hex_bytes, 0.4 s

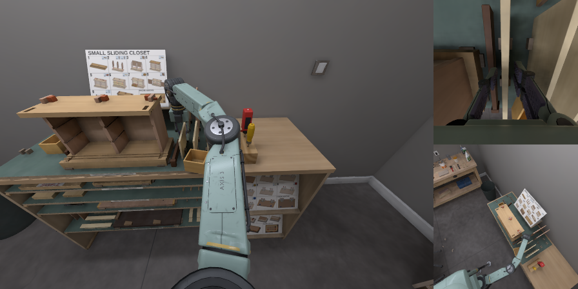R -175 420 632, 0 100 0, 100 0 5, 32. Base. Camera 509, 0 60 80, 100 0 0

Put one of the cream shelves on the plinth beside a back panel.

7FF801804800800800FF7800800800
